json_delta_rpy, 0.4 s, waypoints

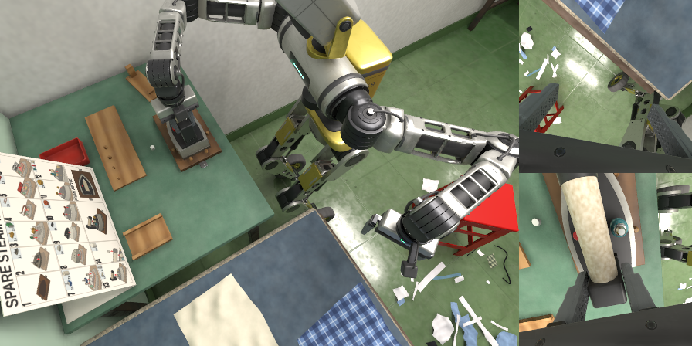R 449 -52 143, 0 0 -100, -99 -14 0, 39. L 90 479 146, 0 0 -100, 57 -82 0, 110. Base. Camera 428 502 863, -15 -40 -90, -92 39 -1

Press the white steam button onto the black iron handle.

{"right": {"position": {"x": 0.2, "y": 0.0, "z": 3.1}, "rotation": {"roll": 0.0, "pitch": 0.1, "yaw": 0.0}, "grip": 0.48}, "left": {"position": {"x": 0.1, "y": 0.0, "z": 0.1}}, "base": {"forward": 0.1, "left": 0.0, "turn_left": 0.0}}
